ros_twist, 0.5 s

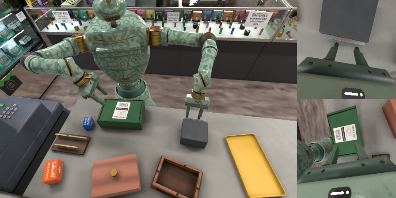R 535 -60 1032, 4 42 -91, 99 -15 -3, 50. L 611 379 892, 38 -16 -91, -32 -95 3, 49. Base. Camera 1032 159 1601, -63 0 -78, 7 100 -6

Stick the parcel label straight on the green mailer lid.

right_twist: {linear: {x: 0.000, y: -0.003, z: 0.002}, angular: {x: 0.00, y: 0.00, z: 0.00}}
right_gripper: {position: 0.050}
left_twist: {linear: {x: 0.064, y: -0.008, z: -0.003}, angular: {x: 0.01, y: 0.00, z: -0.02}}
left_gripper: {position: 0.049}
cmd_vel: {linear: {x: -0.001, y: 0.000}, angular: {z: 0.006}}
